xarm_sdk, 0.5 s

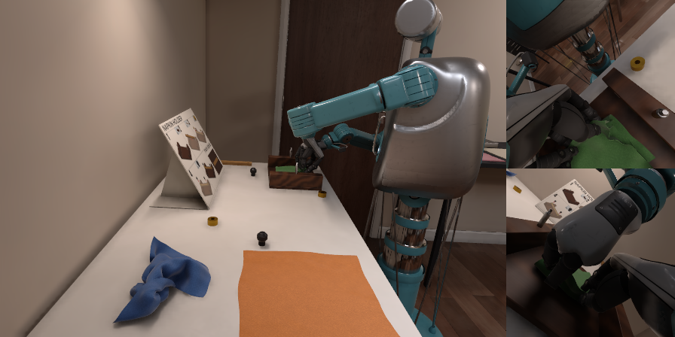R 451 0 46, 32 18 -93, 81 46 37, 0, tips 15 32 124, 22 47 125, 4 49 126. L 404 56 47, 32 19 -93, 81 45 37, 0, tips 13 -35 125, 23 -47 124, 4 -49 126. Base. Camera -42 1234 436, 49 -82 -30, -85 -52 4
right.set_servo_cartesian([450.6, -0.4, 45.9, 158.5, -0.1, 119.9])
right.set_gripper_position(4)
right.move_thumb(14.9, 32.4, 124.3)
right.move_index(22.2, 47.1, 124.7)
right.move_middle(3.8, 48.7, 125.7)
left.set_servo_cartesian([403.5, 56.1, 47.3, 158.4, -0.4, 119.5])
left.set_gripper_position(0)
left.move_thumb(12.8, -35.2, 124.5)
left.move_index(23.3, -47.0, 124.4)
left.move_middle(4.2, -48.7, 126.5)
base.move(0.0, 0.0, 0.0)

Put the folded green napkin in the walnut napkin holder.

right.set_servo_cartesian([448.9, -2.3, 35.1, 157.9, -0.1, 119.9])
right.set_gripper_position(0)
right.move_thumb(17.1, 51.7, 118.1)
right.move_index(19.1, 35.5, 119.8)
right.move_middle(4.7, 40.9, 121.6)
left.set_servo_cartesian([401.0, 55.0, 36.3, 158.0, -0.4, 119.5])
left.move_thumb(16.7, -54.6, 117.7)
left.move_index(19.4, -38.5, 120.8)
left.move_middle(4.6, -41.0, 122.4)
base.move(-0.1, 0.2, 0.0)
